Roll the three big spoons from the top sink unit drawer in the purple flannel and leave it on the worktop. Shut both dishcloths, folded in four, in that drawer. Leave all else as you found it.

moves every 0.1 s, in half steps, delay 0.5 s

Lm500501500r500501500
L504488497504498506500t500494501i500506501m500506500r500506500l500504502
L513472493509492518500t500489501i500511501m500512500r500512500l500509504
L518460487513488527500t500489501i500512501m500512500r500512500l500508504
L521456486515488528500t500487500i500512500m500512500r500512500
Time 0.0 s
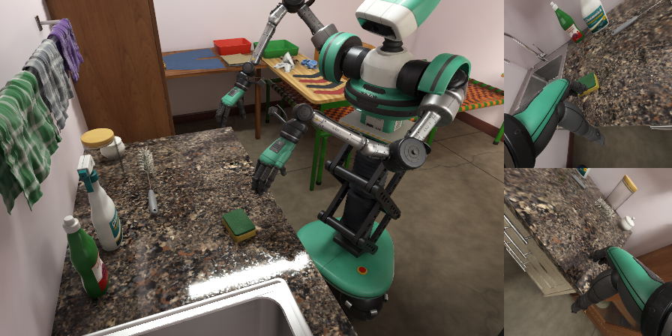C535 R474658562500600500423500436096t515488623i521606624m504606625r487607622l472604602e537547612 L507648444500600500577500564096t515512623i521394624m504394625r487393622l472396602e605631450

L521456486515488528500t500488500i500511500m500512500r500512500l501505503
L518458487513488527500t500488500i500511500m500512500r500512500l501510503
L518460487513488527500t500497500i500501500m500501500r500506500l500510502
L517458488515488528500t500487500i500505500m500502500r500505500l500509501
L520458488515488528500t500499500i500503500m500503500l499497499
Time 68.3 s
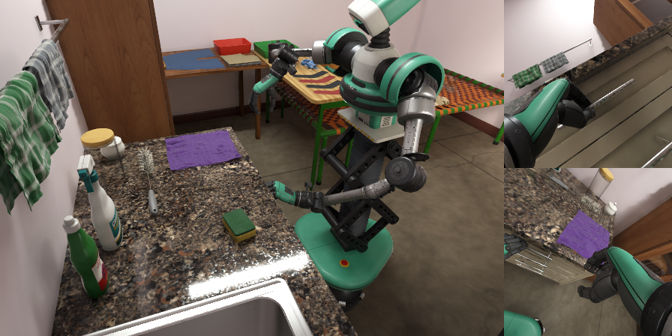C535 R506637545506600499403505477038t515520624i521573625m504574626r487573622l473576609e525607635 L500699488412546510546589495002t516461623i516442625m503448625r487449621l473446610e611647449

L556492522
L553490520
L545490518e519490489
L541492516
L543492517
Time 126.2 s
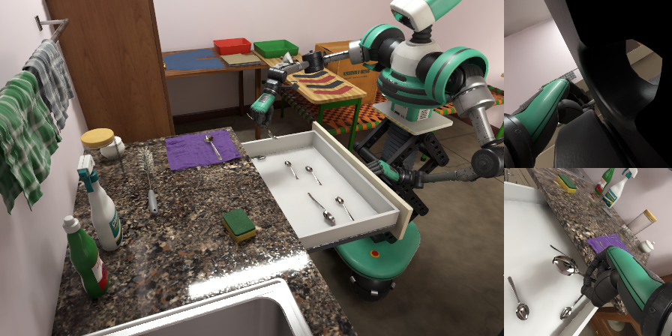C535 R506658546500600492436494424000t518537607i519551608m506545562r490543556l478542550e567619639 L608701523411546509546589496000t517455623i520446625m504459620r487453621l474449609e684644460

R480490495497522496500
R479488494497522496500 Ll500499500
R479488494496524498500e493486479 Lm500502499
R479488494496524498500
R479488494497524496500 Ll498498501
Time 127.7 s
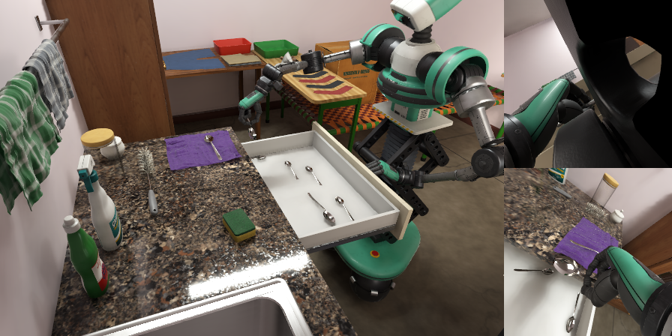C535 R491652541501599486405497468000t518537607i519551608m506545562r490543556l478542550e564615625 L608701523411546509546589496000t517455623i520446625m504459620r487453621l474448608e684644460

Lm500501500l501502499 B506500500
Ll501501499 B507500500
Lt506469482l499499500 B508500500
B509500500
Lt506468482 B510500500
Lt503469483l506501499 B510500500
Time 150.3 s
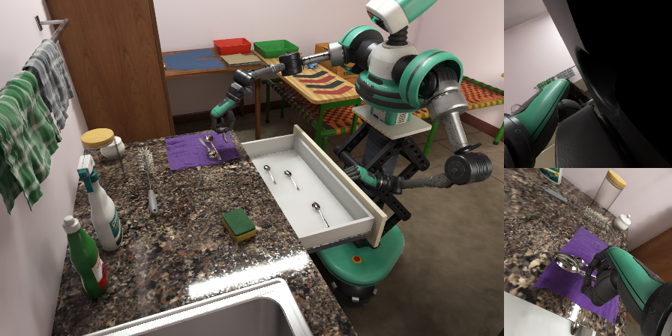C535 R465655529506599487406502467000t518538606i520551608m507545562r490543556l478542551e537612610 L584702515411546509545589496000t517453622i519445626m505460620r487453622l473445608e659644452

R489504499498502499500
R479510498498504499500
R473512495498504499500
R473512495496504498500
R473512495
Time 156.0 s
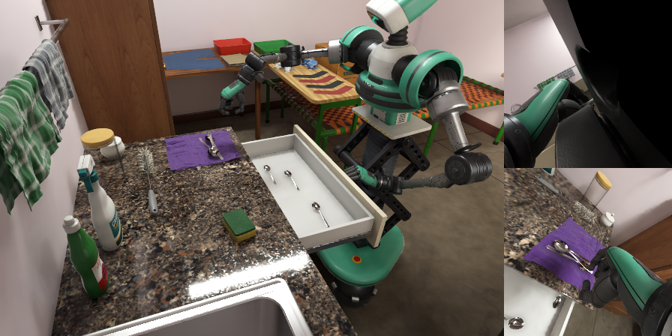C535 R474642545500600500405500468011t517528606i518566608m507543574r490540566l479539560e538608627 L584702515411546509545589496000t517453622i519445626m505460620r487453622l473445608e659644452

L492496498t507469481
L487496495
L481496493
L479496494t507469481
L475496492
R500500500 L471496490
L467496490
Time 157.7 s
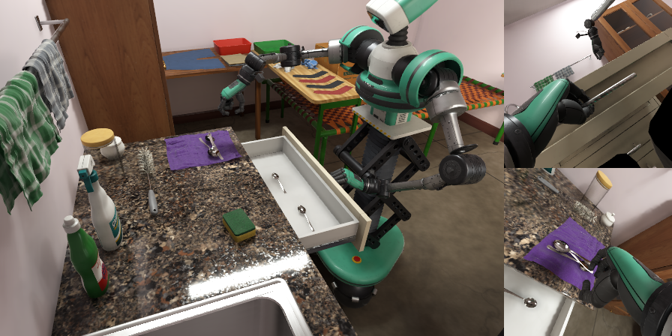C535 R474642545500600500405500468011t517528606i518566608m507543574r490540566l479539560e538608627 L568702510411546509545589495000t518453622i520445626m505460620r487453622l473445608e654645451

L443494480
L443494480t507469481
L441494479
L441494479
L441494479
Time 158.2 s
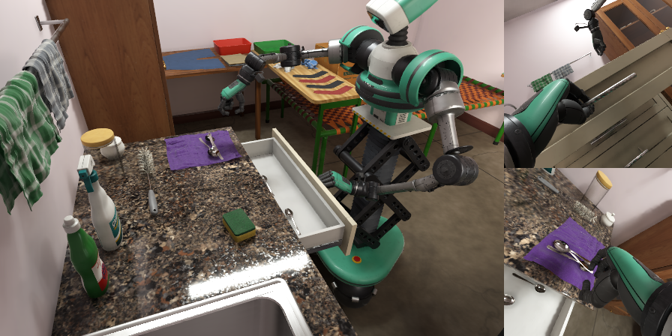C535 R474642545500600500405500468011t517528606i518566608m507543574r490540566l479539560e538608627 L555702506411546509545589495000t518453622i520445626m505460620r487453622l473445608e649646451

L441494479
L443494480
L443494480t508469481
L445494481
L446494482
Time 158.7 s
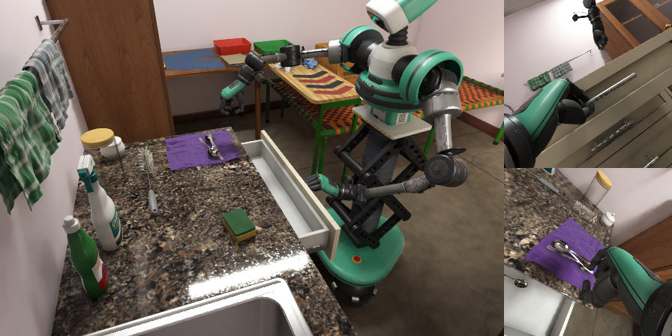C535 R474643545500600500405500468011t517528606i518566608m507543574r490540566l479539560e538608627 L541702501411546509545589495000t518453622i520445626m505460620r487453622l473445608e643647452

L448494483t507469481l502500500
L449494481l500500501e466496505
L451494482
L454492484l499500500
L456492485i500524488l502502499
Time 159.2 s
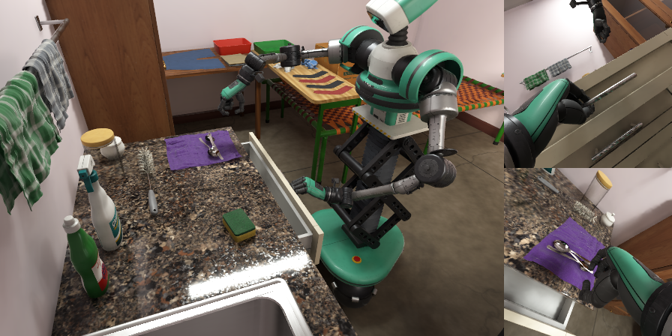C535 R474643545500600500405500468011t517528606i518566608m507543574r490540566l479539560e538608627 L528702496411546509545589495000t519453622i520445626m505460620r487453622l473445608e636648454

L460494486
L462492487l502501500
L466492487t508469481l499500500
L470492489
L471492490
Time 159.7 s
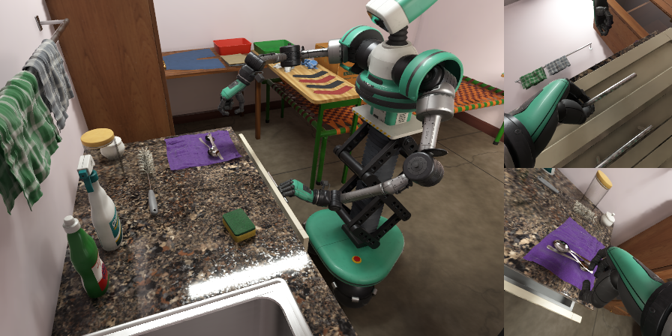C535 R474643545500600500405500468011t517528606i518566608m507543574r490540566l479539560e538608627 L516702493412546509546589495000t519453622i520445626m505460620r487453622l473445609e628648456

L475494492t507469481l502500500
L479494492l502501500
L485492495l499500500
L488492496
L490494497
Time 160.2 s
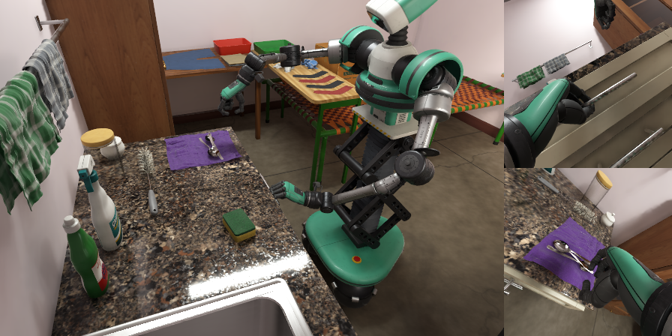C535 R474643545500600500405500468011t517528606i518566608m507543574r490540566l479539560e538608627 L508702490412546509546589495000t519453622i520445626m505460620r487453622l473446609e622649459

Ll502501500
hold
hold
L495492497l499500500
L493492496
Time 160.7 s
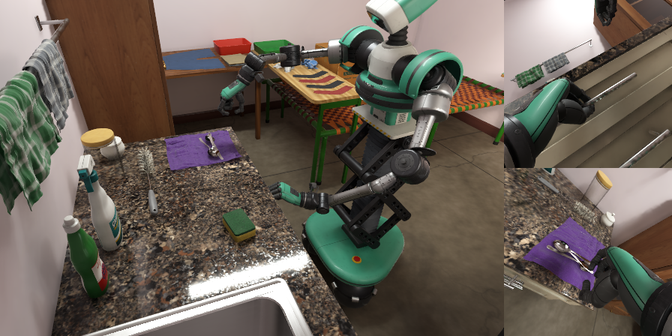C535 R474643545500600500405500468011t517528606i518566608m507543574r490540566l479539560e538608627 L505702489412546509546589495000t519453622i520445626m505460620r487453622l473446609e619649460

L488494496t508469481
L487494495t507469481l501501500
L487492495
L487492495
L487494495t508469481l499500500
L487494495l500500499
L487494495t507470481
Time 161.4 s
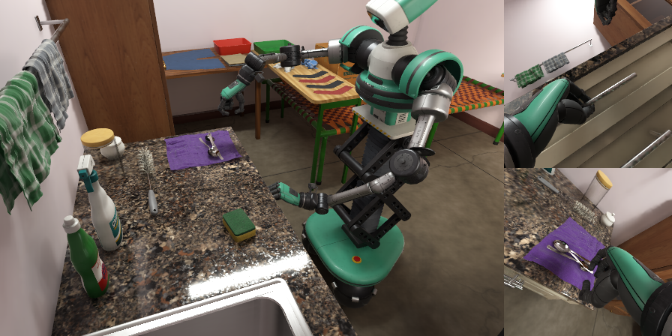C535 R474643545500600500405500468011t517528606i518566608m507543574r490540566l479539560e538608627 L504702488412546509546589495000t519453622i520445626m505460620r487453622l474446609e618649461

L487494495l501501500
L487494495l501499500
L490494497t507470482i499525488
L494494499t508470482l498500500
L507496504t502470481i499524488m500501499l498499500
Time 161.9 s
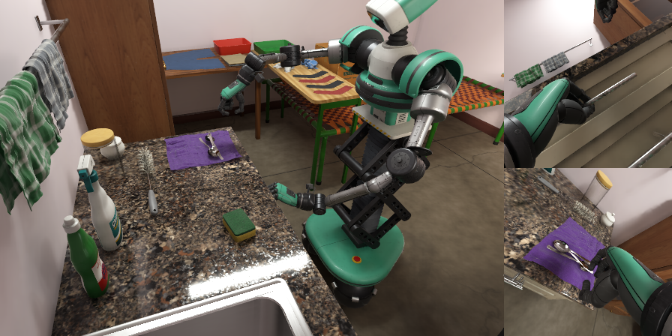C535 R474643545500600500405500468011t517528606i518566608m507543574r490540566l479539560e538608627 L501702487412546509545589495000t519453622i520445626m505460620r487453622l474447609e616649462

L510494503t504470481i499525487m501500500l503499500
Lm500501500l503501500
Li499525488l499500500
Lt503470482i499524489m499500500l498498500
Lm500502499l499499500
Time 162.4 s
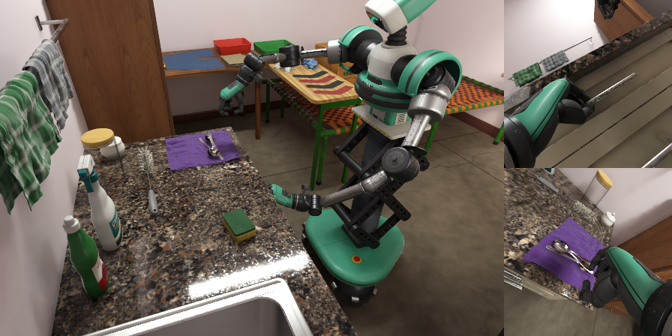C535 R473643545500600500405500468011t517528606i518566608m507543574r490540566l479539560e538608627 L497702486412546509546589496000t519452622i521445626m505460620r487453622l474446608e613648464

L510492503t502478489i500518493
L512490504t500494497i499505498m500501499l500501500
L515490505t499501500i498499500m499500500r500499500
L518488505i497498500m499499500r500498500l500499500
L519488503t500498499i499500500m500499500r500499500l500499500
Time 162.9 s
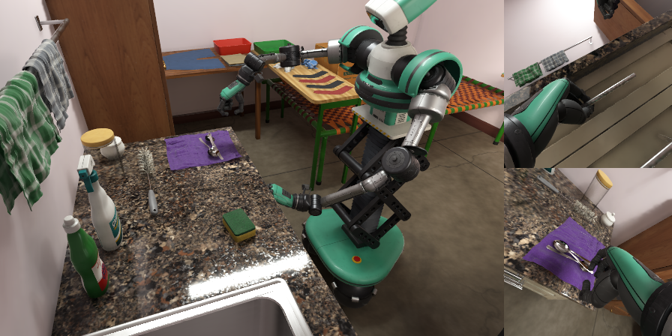C535 R473643545500600500405500468011t517528606i518566608m507543574r490540566l479539560e538608627 L497702486412546509546589496000t517452622i520444626m505460620r487453622l473446608e614649464

L515490501t500497498i499499499m500499499r500499500l501499500
L513492500t500498498i499496499m500498498r500495500l500496500
L513492500t499507499i499489499m499488499r500487500l500491500
L513492502t498516499i500484499m499476501r500482501l499484501
L511496501t498518499i501490500m500478500r501487500l499487501
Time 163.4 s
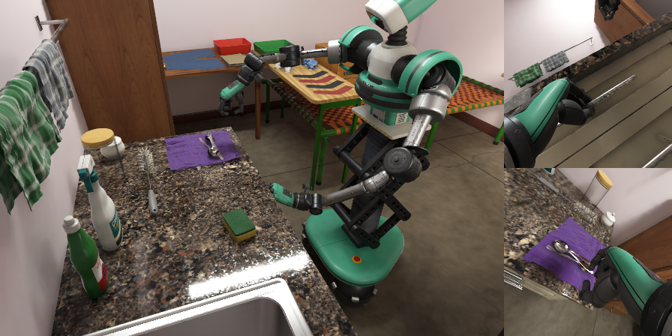C535 R473643545500600500405500468011t517528606i518566608m507543574r490540566l479539560e538608627 L498700487412546509546589496000t517458624i520443626m504459621r487452621l473446608e615648463

Lt498515499i501497500m501482501r500490500
Lt500504501m501495502
Lt500497501i501502500m501501502r500496500
hold
hold
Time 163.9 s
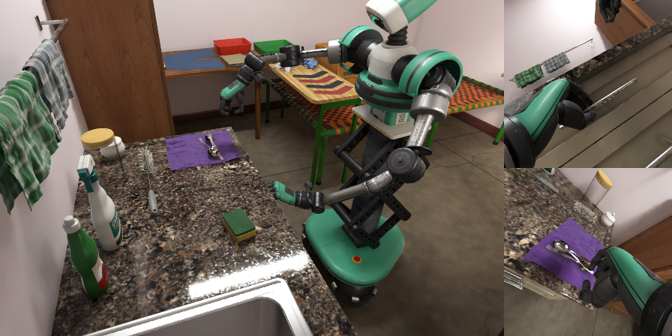C535 R474643545500600500405500468011t517528606i518566608m507543574r490540566l479539560e538608627 L500699487411545509545589496014t516468624i519433625m503444622r487441622l473436609e617648461

hold
hold
hold
hold
L499500502
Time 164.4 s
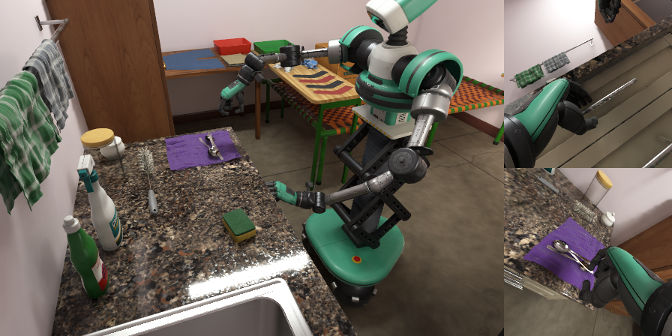C535 R474643545500600500405500468011t517528606i518566608m507543574r490540566l479539560e538608627 L501699487412546509546589496032t515477624i521430625m504430625r487430622l472429610e617648460

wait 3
Rt500500501i500500501
Rt501497506i499505507m499500506r500500502
Rt501485515i499517516m498505524r500497513l501498506
Rt500473517i501532516m498528544r498514542l501502528
Rt499466511i504533508m499551545r496547554l497527547
Rt498474504m501551529r497563541l492556540
Ri502508499m499534509r499553516l492561516
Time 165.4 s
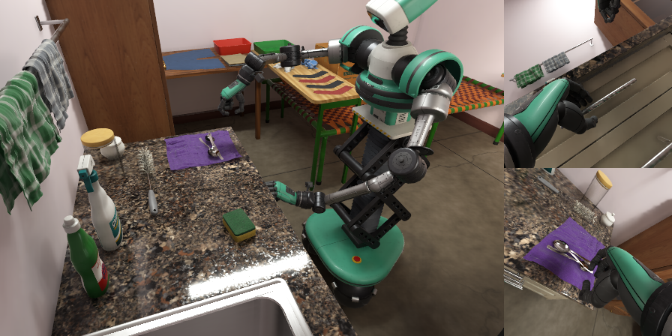C535 R474643545500600500405500468011t517528606i518566608m507543574r490540566l479539560e538608627 L501699487412546509546589496031t515476624i521430625m504431625r488430622l472429610e617648461

Rt498494499m499520500r501527500l497539497
Rr501512498l500517493
hold
R504500500500498500500t500506501i500497501m500496500r500498499l500495502 L507496499
R522502500500494500500t500511501i500491501m500489500r500490500l500490504 L535482497
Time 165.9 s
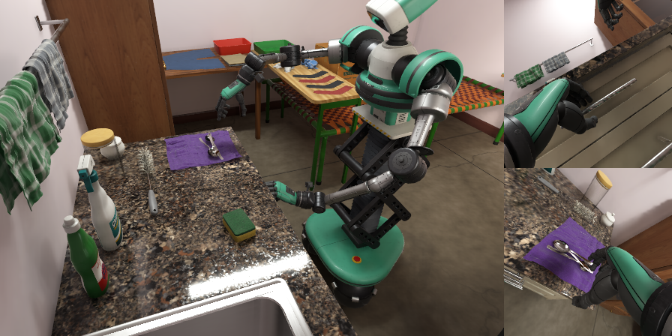C535 R474643545500600500405500468085t517494624i520603624m505586625r487577622l475561608e538608627 L501699487412546509546589496031t515476624i521430625m504431625r488430622l472429610e617648461

R539506502500488500500t500512501i500489501m500489500r500488500l500492504 L562466497501500498500t500503500i500497500m500497500r500497500l500497500
R549506500500486500500t500512500i500487500m500489500r500488500l500493503 L572454500500502487500
R551506501500486500500t500511500i500489500m500488500r500488500l500490502 L564450506496504476500
R549506500500486500500t500512500i500488500m500488500r500488500l500485501 L558446509496506469500
R547508501501486498500t500512500i500488500m500488500r500488500 L552448513497506467500
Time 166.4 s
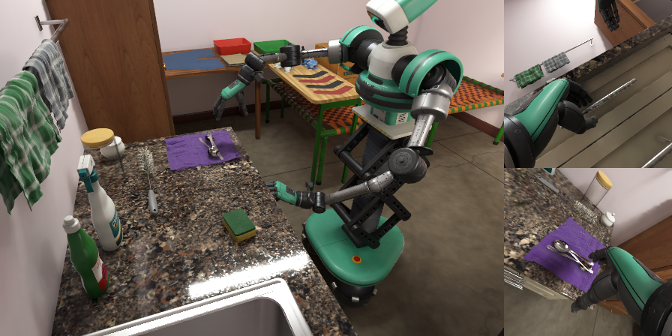C535 R474643545500600500405500468096t515488623i521606624m504606625r488606622l472602603e538608627 L501699487412546509546589496031t515476624i521430625m504431625r488430622l472429610e617648460

R547506501501486498500t500511500i500489500m500488500r500488500l500492499 L539448515497506467500
R547506501500486500500t500505500m500493500r500493500l500501500 L524450519496506469500
R548506502498486499500t500509499i500495499m500497499r500495500l500499500 L514450521496506469500
R548508502498486499500t500499500i501498500m500497500l500498500 L509454522495504466500
R547506501500484500500t500503500i501497500m500497500r500497500l500497500e508496520 L507454521495502466500
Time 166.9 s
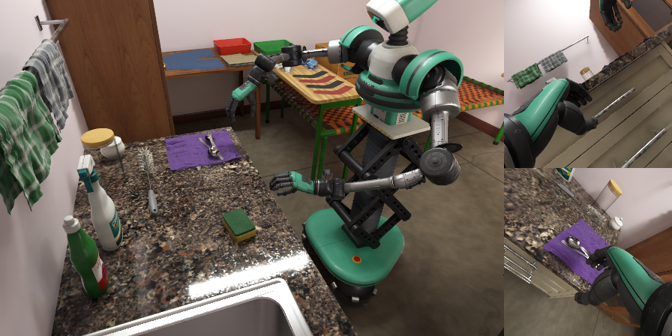C535 R486644545500600500410500456063t515508625i521587625m504586626r488586622l472583610e540610634 L518688487420559509559581493036t515479624i521427625m504428625r488427622l472426610e635638446

R547508499501484498500t501512498i500493499m500495499 L510456521495502466500
R547506501501486498500t500502500i500498500m500499500 L511456519495504466500
R549506500501486498500t500509498i500495499m500497499 L511456519495504466500e466440492
R548506502500486500500t499495501i500502501m500501501 L512454521495504466500
R548508502500486500500 L514452525495502466500
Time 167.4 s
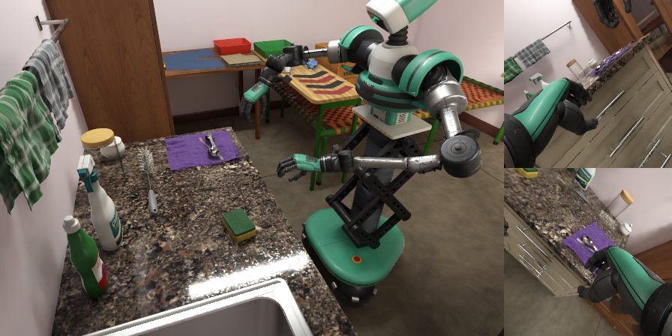C535 R498646545500600499416499445039t515521624i521575625m504575625r488575622l472577609e543612640 L525676492441580509579560487036t515479624i521427625m504428625r488427622l472426610e638623438

R547508501500486500500 L520450530496502464500
R547506501501486498500 L525446535495500466500
R549506500499486497500 L530442538495500466500
R545506500498486499500t500499500 L529448535496500469500
R526502502 L516468522496500480500
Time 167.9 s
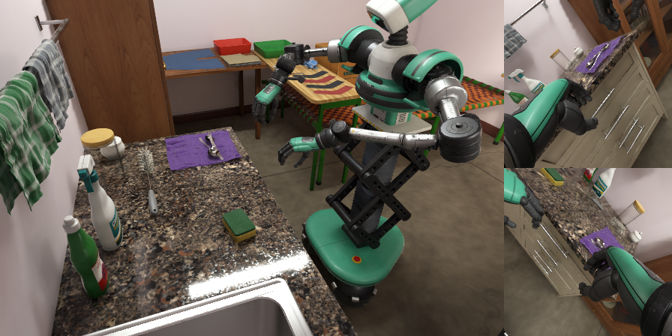C535 R509648545500600500424500436029t516527623i521570625m504571625r488573622l472575609e545612645 L528666496464593506592536483036t515479624i521427625m504428625r488427622l472426610e630608435

R509500500 L505488507
hold
hold
hold
hold
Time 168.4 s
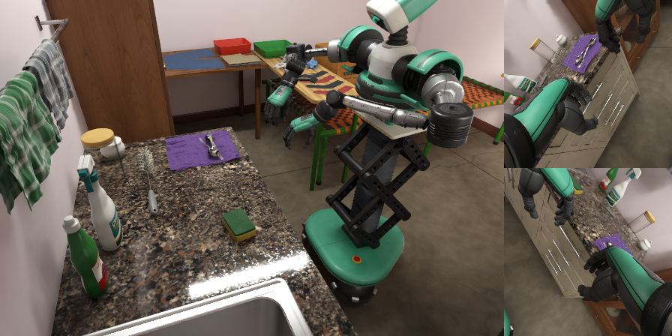C535 R523650545500600500433500425035t515522624i521572626m504572626r488573622l472575609e548613648 L537651505496600501598504481036t515479624i521427625m504428625r488427622l472426610e620598437

B502499500
B506497500
B511495500
B517492500
B523489500
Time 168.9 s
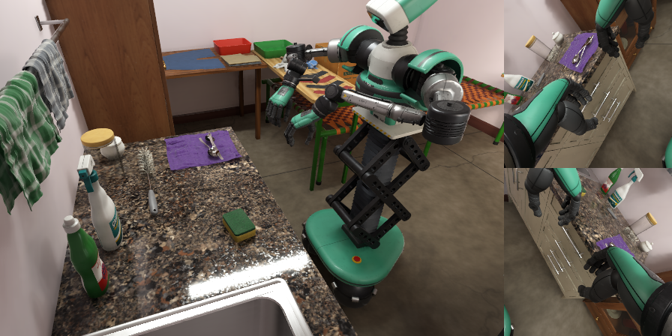C535 R524650545500600500434500425035t515522624i521572626m504572626r488573622l472575609e548613648 L537650506500600500598500481036t515479624i521427625m504428625r488427622l472426610e619598437

B528487500
B531485499
B535483499
B538482500
B540481500
